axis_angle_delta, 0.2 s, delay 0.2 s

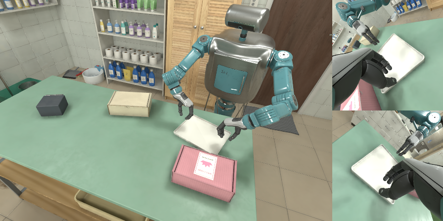R 619 -95 848, 9 3 -100, 8 100 3, 24, tips 15 27 124, 21 66 125, 5 66 125. L 639 149 849, 9 -4 -100, 8 100 -3, 24, tips 15 -27 125, 21 -67 125, 4 -66 125. Base. Camera 1291 202 1465, -66 -41 -63, -55 84 3

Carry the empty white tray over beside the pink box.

right position: -2.2 -3.5 3.4; rotation: 0.51 0.70 -0.49 4.1; gripper: 3.8; thumb: 0.0 -0.9 0.0; index: 0.0 0.9 0.0; middle: 0.0 0.9 0.0
left position: -3.4 0.2 3.3; rotation: -0.22 0.40 0.89 7.9; gripper: 3.6; thumb: 0.0 0.8 -0.1; index: 0.0 -0.8 0.0; middle: 0.1 -0.8 0.0
base: 0.0 0.0 0.0
